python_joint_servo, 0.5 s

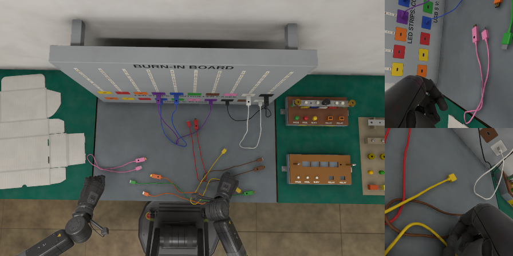R joints -12 14 -21 119 -25 -81 39, 324 -223 -3, -6 -20 -98, 95 -31 1, 0, tips 17 41 106, 19 53 107, 6 43 71, -10 40 63, -21 40 57. L joints -14 77 -29 138 -4 -55 33, 319 332 110, 33 47 -82, -82 58 0, 17, tips 17 -25 106, 17 -69 108, 6 -43 74, -10 -40 66, -22 -39 60. Torso joints 383. Base. Camera 402 -62 1275, 13 -1 -99, 1 -100 1
right.servo_j([-0.215, 0.238, -0.371, 2.069, -0.437, -1.411, 0.678])
right.gripper.move(0.000)
right.move_thumb(0.017, 0.041, 0.106)
right.move_index(0.019, 0.053, 0.107)
right.move_middle(0.006, 0.043, 0.071)
right.move_ring(-0.010, 0.040, 0.063)
right.move_little(-0.021, 0.040, 0.057)
left.servo_j([-0.244, 1.347, -0.511, 2.408, -0.070, -0.964, 0.582])
left.gripper.move(0.017)
left.move_thumb(0.017, -0.025, 0.106)
left.move_index(0.017, -0.069, 0.108)
left.move_middle(0.006, -0.043, 0.074)
left.move_ring(-0.010, -0.040, 0.066)
left.move_little(-0.022, -0.039, 0.060)
torso.move(0.383)
base.move(0.000, 0.000, 0.000)

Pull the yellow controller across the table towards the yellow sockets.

right.servo_j([-0.208, 0.236, -0.366, 2.121, -0.429, -1.466, 0.646])
right.move_thumb(0.018, 0.046, 0.103)
right.move_index(0.020, 0.047, 0.105)
right.move_middle(0.006, 0.043, 0.065)
right.move_ring(-0.010, 0.041, 0.058)
right.move_little(-0.021, 0.040, 0.053)
left.servo_j([-0.246, 1.349, -0.511, 2.408, -0.071, -0.963, 0.584])
left.move_thumb(0.017, -0.025, 0.107)
left.move_middle(0.007, -0.044, 0.074)
left.move_little(-0.021, -0.039, 0.060)
